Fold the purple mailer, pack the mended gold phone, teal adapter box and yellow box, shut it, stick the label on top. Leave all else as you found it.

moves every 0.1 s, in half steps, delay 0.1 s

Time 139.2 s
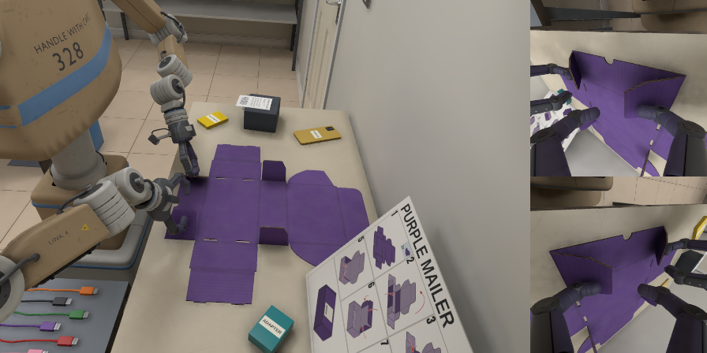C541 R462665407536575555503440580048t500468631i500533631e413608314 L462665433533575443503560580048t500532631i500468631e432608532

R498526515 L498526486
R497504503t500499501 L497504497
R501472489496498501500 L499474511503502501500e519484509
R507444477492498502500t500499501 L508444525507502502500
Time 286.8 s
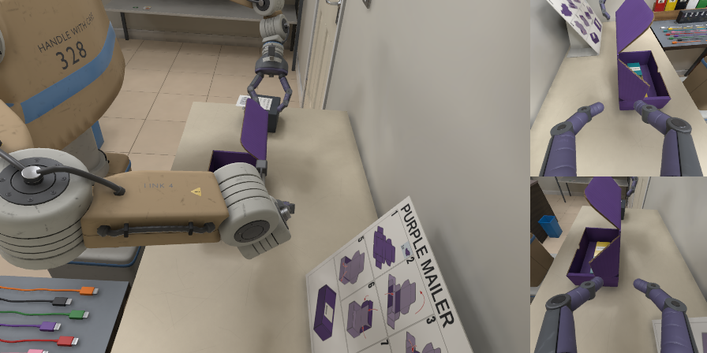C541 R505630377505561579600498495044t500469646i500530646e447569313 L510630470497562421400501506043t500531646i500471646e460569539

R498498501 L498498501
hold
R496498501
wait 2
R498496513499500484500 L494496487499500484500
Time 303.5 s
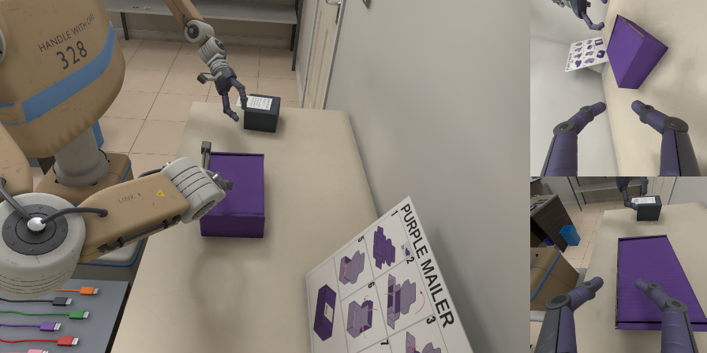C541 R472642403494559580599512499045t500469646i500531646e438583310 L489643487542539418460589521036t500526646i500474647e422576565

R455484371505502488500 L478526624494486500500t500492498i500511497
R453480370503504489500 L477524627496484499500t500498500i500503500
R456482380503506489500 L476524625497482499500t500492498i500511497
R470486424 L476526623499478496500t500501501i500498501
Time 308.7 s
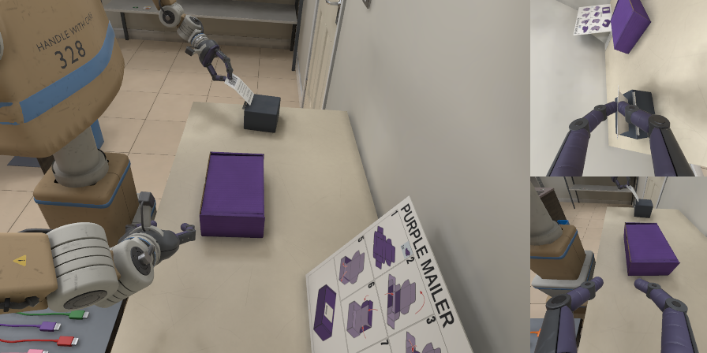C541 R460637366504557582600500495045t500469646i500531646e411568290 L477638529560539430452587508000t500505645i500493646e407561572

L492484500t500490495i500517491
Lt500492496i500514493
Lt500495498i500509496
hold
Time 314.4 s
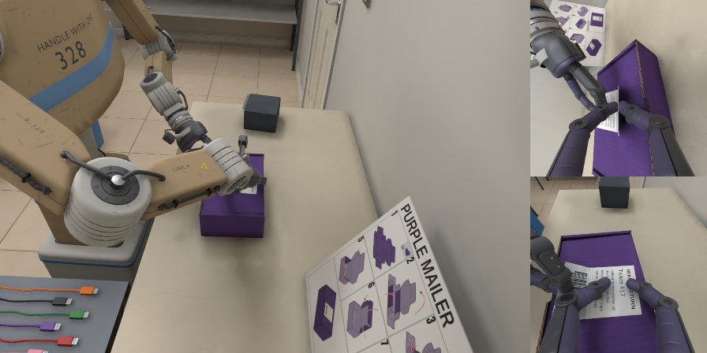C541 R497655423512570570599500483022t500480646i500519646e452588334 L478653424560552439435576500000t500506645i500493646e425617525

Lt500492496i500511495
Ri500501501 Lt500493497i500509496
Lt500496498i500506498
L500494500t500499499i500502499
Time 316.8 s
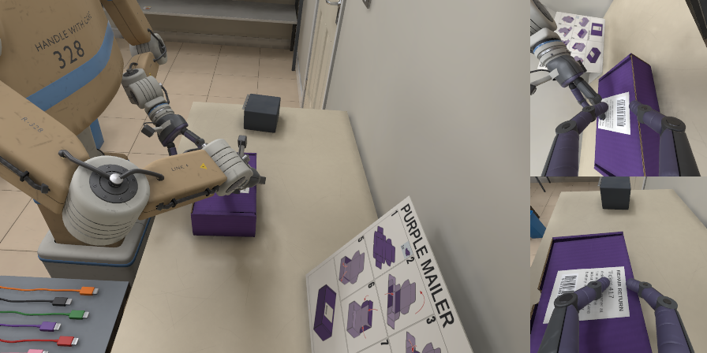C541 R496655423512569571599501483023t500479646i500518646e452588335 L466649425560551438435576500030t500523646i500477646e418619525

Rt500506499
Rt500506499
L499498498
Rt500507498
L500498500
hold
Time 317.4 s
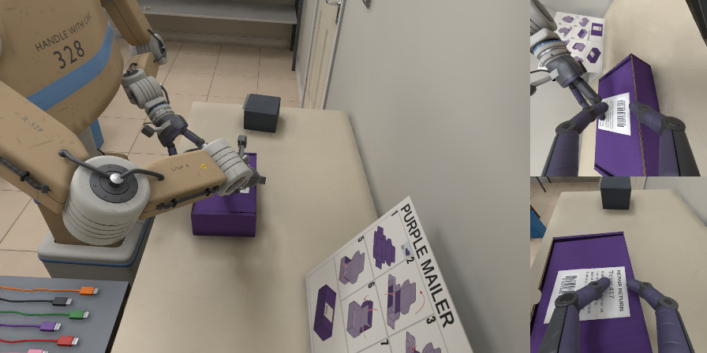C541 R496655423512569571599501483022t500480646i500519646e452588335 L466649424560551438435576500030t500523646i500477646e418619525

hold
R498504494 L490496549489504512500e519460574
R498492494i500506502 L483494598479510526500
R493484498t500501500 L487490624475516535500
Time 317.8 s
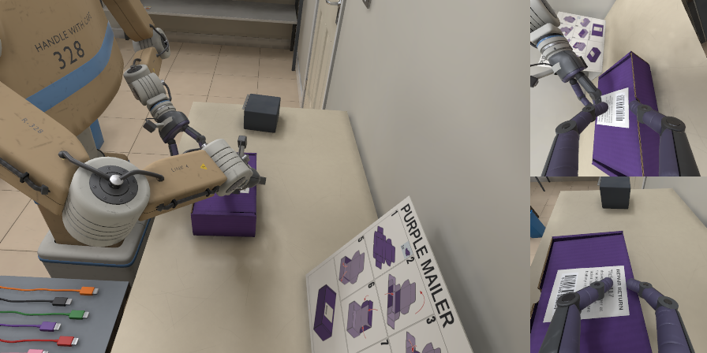C541 R496655422512570570599500483017t500485645i500519646e452588335 L465648431556551435431573498029t500523646i500477646e419617530

R484478503497500499500t500496501 L495488625479518540500
R469482501499500496500t500495501i500498499 L502484627483518547500
R456490499500500494500t500496501i500496499 L505480624487516552500
R449496499500500494500i500496499 L510474625491514557500
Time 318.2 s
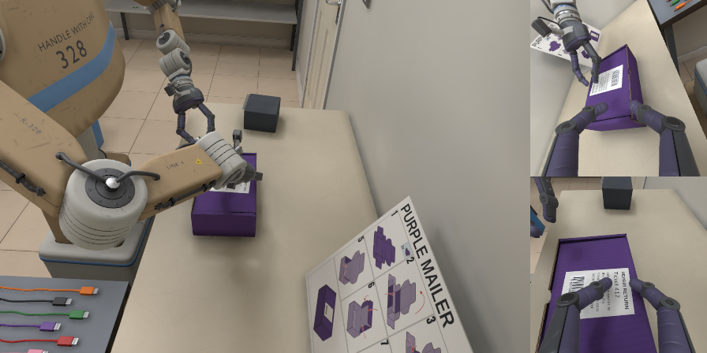C541 R492652423513571569598498483024t500482645i500523647e451587332 L465646456533553422413550497029t500523646i500477646e424591558

R450498501500500492500 L509468623495514558500
R450498501498498494500 L511464622498512559500
R452498500498498494500 L510462612497510558500
R464504499 L506470572497506539500
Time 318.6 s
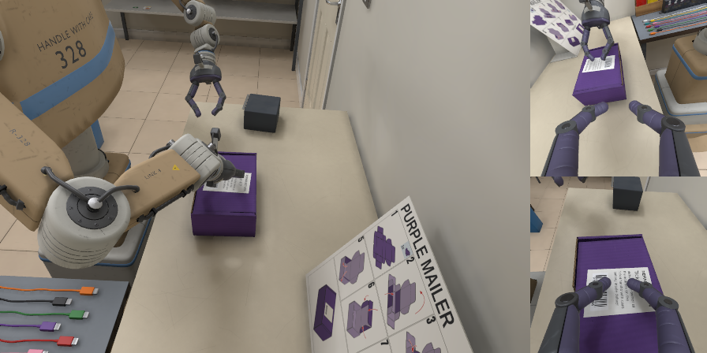C541 R482651423516571569598494483022t500481646i500520647e447590327 L466640481505558419401512503030t500523646i500477646e423572567

R475512500501500496500 L500484527499502517500
R487518498
R493518498
R497512499
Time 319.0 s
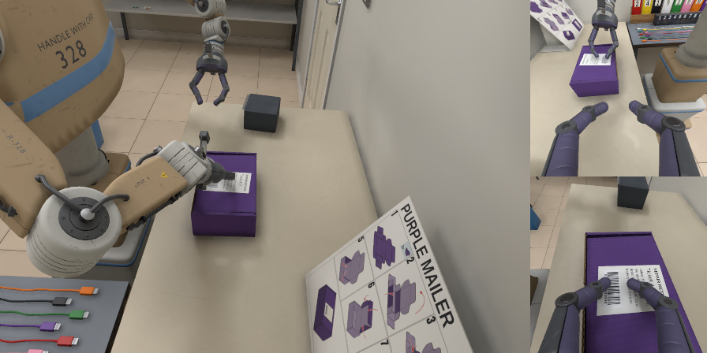C541 R478655423518571568598491483022t500481646i500520647e444593325 L467637487496557418400500504030t500523646i500477646e424569567

R499502496
R502482485 L499498498
R503462470t500498501e506468473
R503448451t500499500e500460460
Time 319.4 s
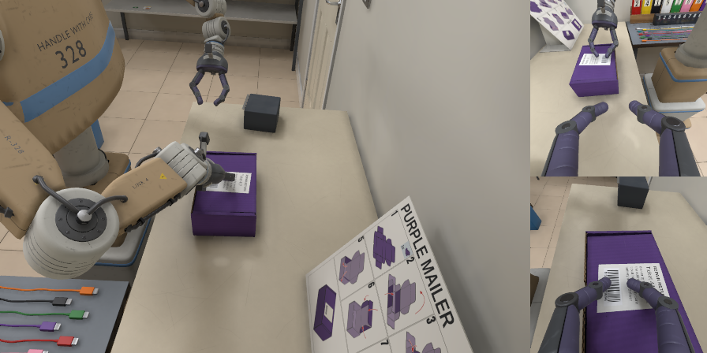C541 R479653422518570569598491483022t500481646i500520647e443593324 L467637487496557418400500505030t500523646i500477646e424569567

R503452436e489460451
R502454420
R501460411
R502462407
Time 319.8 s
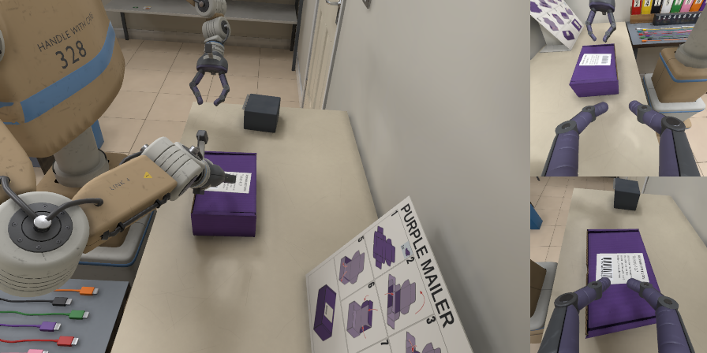C541 R479643408519570568598491483023t500480646i500520647e441585314 L467637487496557418400500505030t500523646i500477646e424569567

R504460405
R502462405
R501464411
R501476443
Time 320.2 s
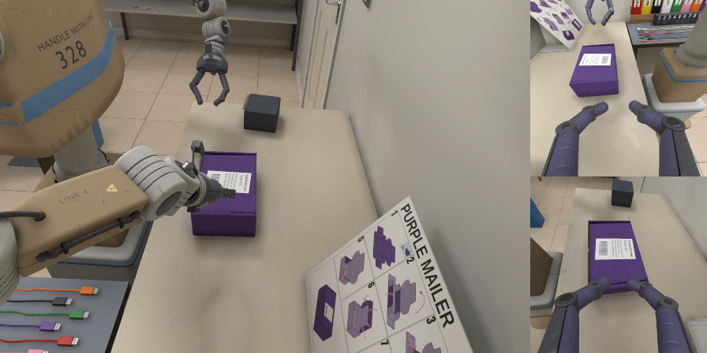C541 R480636388519570569598491483023t500480646i500520647e431576302 L467637487496557418400500505030t500523646i500477646e424569567

R499490477
hold
hold
hold
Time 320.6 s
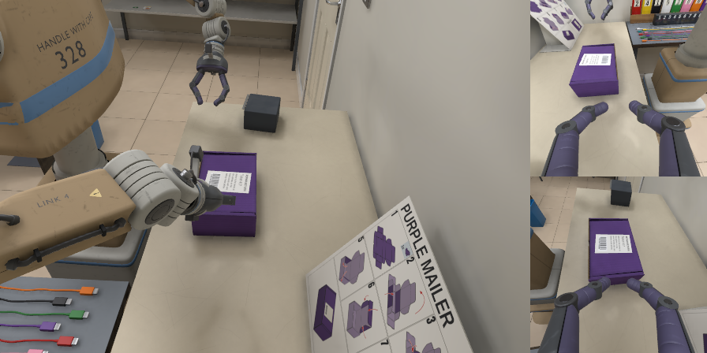C541 R481634383518570569598491483023t500480646i500520647e428573298 L467637487496557418400500505030t500523646i500477646e424569567

hold
hold
L495496497
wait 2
L498498501
hold
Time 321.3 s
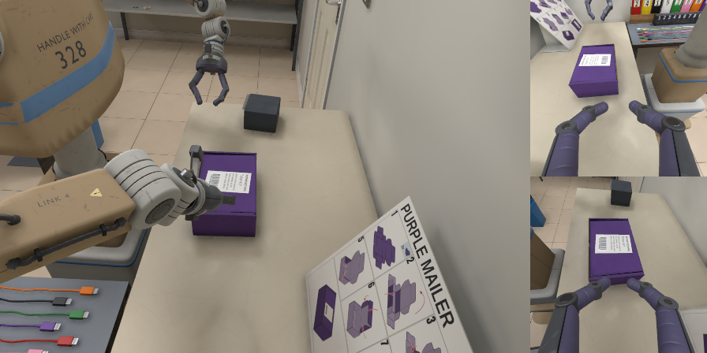C541 R480634383518570569598491483023t500480646i500520647e428573298 L466637487496557418400500505030t500523646i500477646e424569567

hold
hold
hold
hold
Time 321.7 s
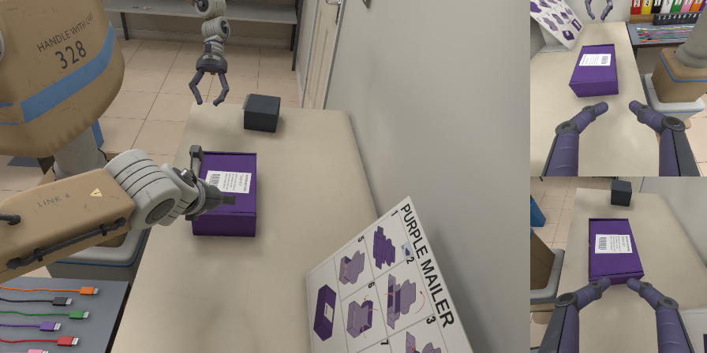C541 R480634383518570569598491483023t500480646i500520647e428573298 L466637487496557418400500505030t500523646i500477646e424569567

hold
hold
hold
hold
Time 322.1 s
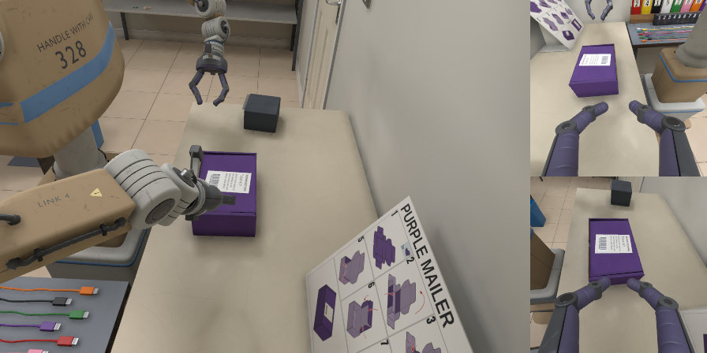C541 R480634383518570569598491483023t500480646i500520647e428573298 L466637487496557418400500505030t500523646i500477646e424569567

done
